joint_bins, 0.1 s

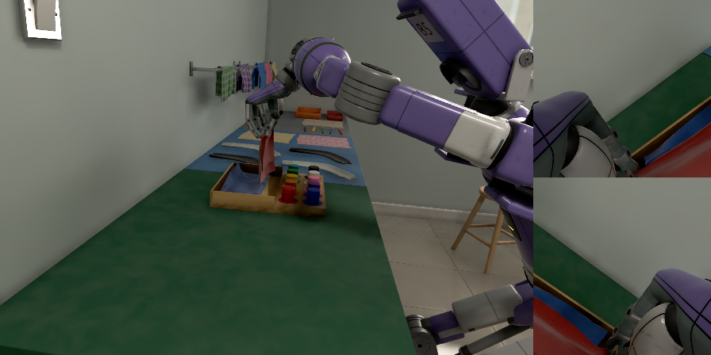R joints 136 63 -78 86 82 -73 20, 630 -344 180, 2 5 -100, 100 8 2, 0, tips 16 34 123, 21 44 124, 5 42 123, -13 47 122. L joints 144 -8 -85 61 66 -89 67, 621 -138 196, 1 5 -100, -100 -2 -2, 0, tips 17 -31 124, 21 -44 124, 4 -43 123, -13 -47 122. Torso joints 237. Base. Camera 467 855 385, 12 -95 -29, -99 -14 6

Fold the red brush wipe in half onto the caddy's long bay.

127 128 128 128 127 129 127 0 128 128 128 128 128 128 128 128 128 128 128 128 126 130 128 131 126 129 130 0 128 128 128 128 128 128 128 128 128 128 128 128 128 128 128 128
